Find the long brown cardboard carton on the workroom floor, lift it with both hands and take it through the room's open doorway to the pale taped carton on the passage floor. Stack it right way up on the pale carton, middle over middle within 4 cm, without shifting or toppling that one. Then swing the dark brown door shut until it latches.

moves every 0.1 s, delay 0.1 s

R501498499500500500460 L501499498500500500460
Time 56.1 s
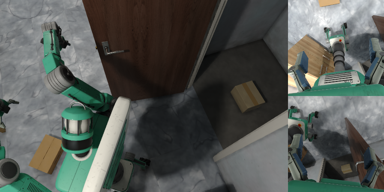C566 R381787448500600500529500596116e409722367 L329779348500600500529500596116e361737270

R498505503503500500460 L498505496503502500460
R494515510508500501460 L493516493506504500460
R488530518515499501500 L485531486511508499500
R484543525521498502460 L479544482515511500500
R481553528524498502460e469521497 L476552478518512501460e464514448
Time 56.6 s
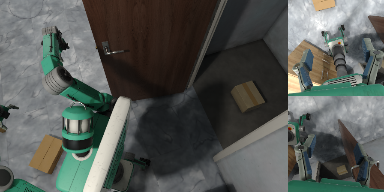C566 R378796454499599514528487595068e406724367 L324788345501599510536490593086e357736262

R480556527524497502460e467524499 L478554478518512502460e464521449
R481558524524495502460e468524504 L480554479517512503460e466526453
R483560521523494502472 L482554479516512504460
R485562517521493501500 L484555479516511505500
R485563512519492500500 L485556479515510507460
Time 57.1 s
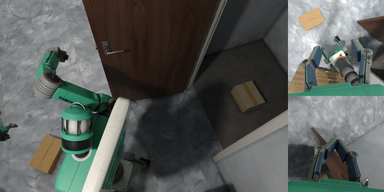C566 R368826467495586551522451585000e391734368 L313817335502592539556466576054e340746237

R485564507518490499500 L486556479513510508460
R486564502516489499500 L488556478512509508500e479540470
R487564496514488498500 L489556478511509509500e481542472
R487565490512487497500 L491558478511508510500e485541476
R489565485510486496500 L493558478509508511500e488538482
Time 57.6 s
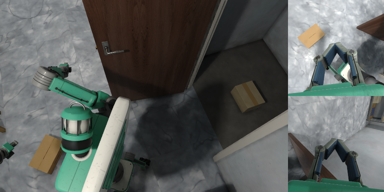C566 R360860469486569571505429570000e380748384 L306847324499581559573460556000e329764220

R490564481507485495500 L494558477508508512500
R492562476505484494500 L496557478506508513500
R494561472503484494500 L499558478505507513500
R495560468501483494500 L502558479504507513500
R496559466499482494500e488551499 L503558479503507514500
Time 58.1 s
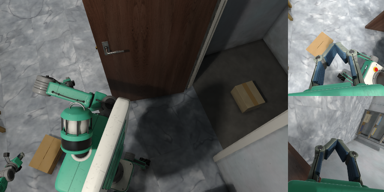C566 R355896457472565571477424560000e365782388 L303881312491571570588473539000e324779220

R497557463498482494500e491547497 L504558479501507515500
R498555460497482494500e494545496 L505557478499507515500
R499553457495481494500 L507557478498507515500
R499551455494480495500 L509558478497508516500
R500549453492480496500 L511558479495508516500
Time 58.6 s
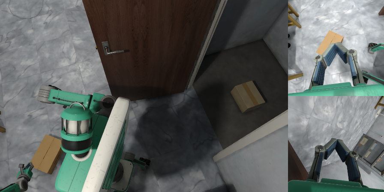C566 R353922438460571557452430553000e362800386 L305909302483568571596495527000e321790233

R501548452491480496500 L513558479494508516500
R502546451491480497500 L515557479492508516500
R502545449490480498500 L516557479491508517500
R503544447489480499500 L518557479489509517500
R504543447488480500500 L520556480488510516500
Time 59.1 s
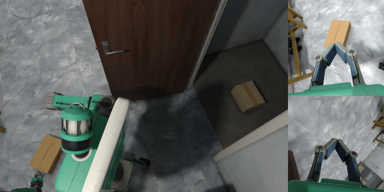C566 R353948413448581529431441543000e364820384 L312940291474570567596525511000e322815245

R504542446488479501500e513539504 L521555480487510516500e517551517
R505540446487479502500 L522554480486510515500
R505535450487481503500 L521548482486509514500
R505530456489484504500 L519539486488507512500
R503522466491488504500 L515529489490505509500
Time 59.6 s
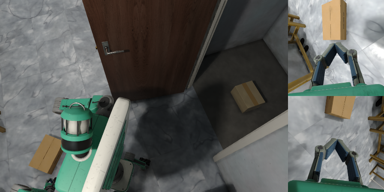C566 R355969386442581492421446528000e370840384 L322967281466576556586550485000e331840254

R502516475493491503500 L511521492492504506500
R502508486496495501500 L506512495495502503500
R502503494498498500500 L503505498
L501500499499500501500
hold
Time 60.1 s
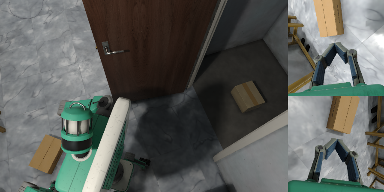C566 R355975376441578479419446524000e375849383 L326976278462578551581554476000e337849257

hold
L500498500
hold
R500498500
R500497500 L500497500
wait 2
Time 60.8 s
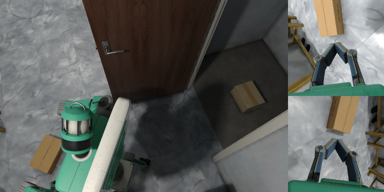C566 R355975376441578479419446524000e375849383 L326975278462578550580555476000e337849257

hold
B501500500
B507501499
B518502498
B530504496
B541505495
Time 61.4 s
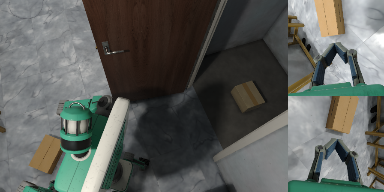C566 R351975378441578479420446524000e369849385 L322975280462578550580555476000e330849259

B551507494
B559507493
B565508492
B568508491
B569508491
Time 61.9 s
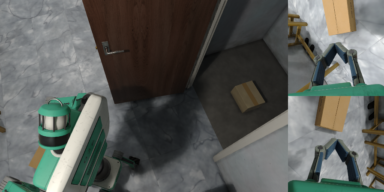C566 R328975384441578480420446526000e347849390 L296975286463578551580555474000e306849265

B567507492
B563507492
B556507493
L501497500500500500500 B548506494
B538505495
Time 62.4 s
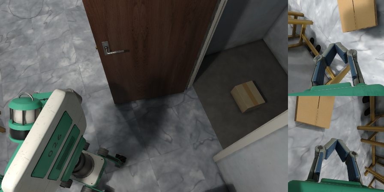C566 R295975393440578482421446529000e313849399 L260975297465578552579554471000e268849276

B527503497
B514502498
L502498500
hold
hold
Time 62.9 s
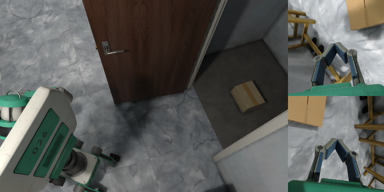C566 R286975396440578482421446529000e306849402 L251975300466578553579554471000e260849279

hold
hold
hold
hold
R500501500 L500501500
R500506500e500508500 L500506500e500508500
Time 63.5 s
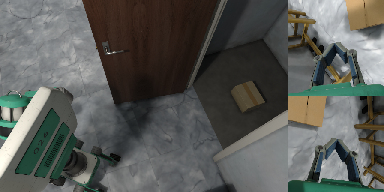C566 R286975396440578482421446529000e306849401 L251975300466578553579554471000e260849278

R501512500e500514500 L501512500e500514500
R501517499e499519500 L501517499e499519500
R500520500e500522500 L500520500e500522500
R500524500e502526500 L500524500e501526499
R500526500e504528500 L500526500e503528498
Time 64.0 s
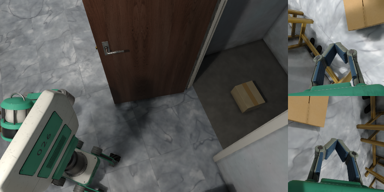C566 R286985396440578482421446529000e307859401 L251985300466578553579554471000e261859278

R501524499e503526500 L501524500e502526499
R501521499e501523500 L501521499e501523500
R501519500e500521500 L500519500e500522500
R500519500e500521500 L500519500e500521500
R501520500e500522500 L501520500e500522500
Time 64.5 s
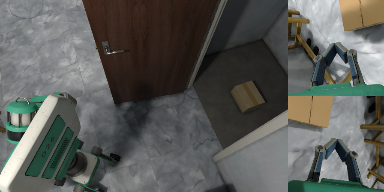C566 R286996396440578482421446529000e307869401 L251997300466578553579554471000e261869278

R500519500e500521500 L501519500e500521500
R500518500e500521500 L501519500e500521500
R500519500e500521500 L500520500e500522500
R501522500e501524500 L500521499e500523500
R501521500e500523500 L500520499e500522500
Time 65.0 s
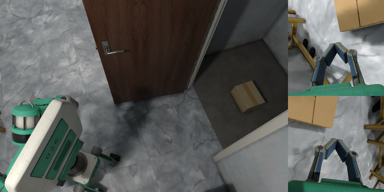C566 R286999396440578482421446529000e307880401 L251999300466578553579554471000e261880278

R501520500e500522500 L500519500e500522500
R500519500e500522500 L501520500e500522500
R500520499e500522500 L501521500e500523500
R500521499e500523500 L501521500e500523500
R500521500e501523500 L500521500e500523500
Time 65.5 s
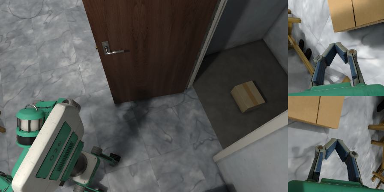C566 R286999396440578482421446529000e307892401 L251999300466578553579554471000e261892278

R501520500e501522500 L500520500e500522500
R501519500e500521500 L500519500e500521500
R500520500e501522500 L500520500e500522500
R500519500e500521500 L500519500e500521500
R500515500e498518501 L501515500e498518501
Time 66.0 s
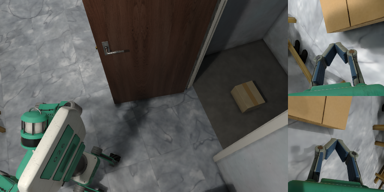C566 R286999396440578482421446529000e307903401 L251999300466578553579554471000e261903278

R500510500e497512501 L500509500e497512501
R500505500e498507500 L500505500e498507500
hold
hold
R500500500 L501500500
R500508499 L501508500
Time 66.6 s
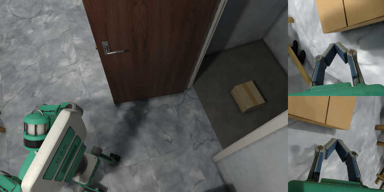C566 R286999396440578482421446529000e306908401 L251999300466578553579554471000e260908278

R499517498 L501517500
R499529497 L501528500
R498536496 L501536501
R498540493 L502541504
R496537490500500501500 L504538508500499500500
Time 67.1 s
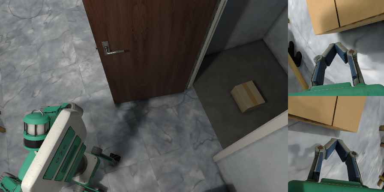C566 R286999395440578482421446529000e313919400 L251999301466578553579554471000e267919275

R495527486 L505526513
R495515484 L506514516
R494505484 L505505515
R496501486 L506501513
R496499487 L505499512
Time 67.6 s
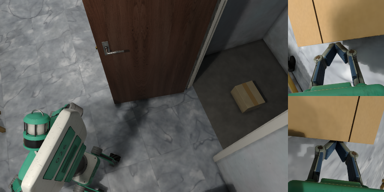C566 R283999389439578482421445529000e325932394 L253999307466578553579554471000e280932273

R495498484500499500500 L506499515
R495498484 L506499515
hold
hold
R495493486 L505493515
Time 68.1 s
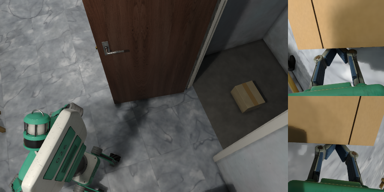C566 R283999388440579484421446529000e324931393 L254999307464578551579554472000e280931275

R494486487 L505486516
R493475489 L502476518502502500500
R493468490498499502500 L501469520
R493461494497501502500 L497461525503504500500
R493458498497501501500 L495457531503505500500
